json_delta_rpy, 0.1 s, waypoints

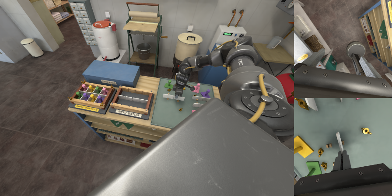R 407 -548 920, 0 0 -100, -66 75 0, 3. L 415 480 1359, 0 0 -100, 0 -100 0, 110. Base. Head -36 53. Camera 111 -44 1608, 49 -36 -80, -59 -81 0

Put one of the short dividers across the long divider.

{"right": {"position": {"x": 6.0, "y": 18.0, "z": 39.2}, "rotation": {"roll": 0.0, "pitch": 0.2, "yaw": -0.4}, "grip": 0.00}, "left": {"position": {"x": -0.2, "y": 0.6, "z": -0.4}}, "base": {"forward": -1.2, "left": 0.0, "turn_left": 0.0}, "head": {"pan": 0.4, "tilt": -0.1}}
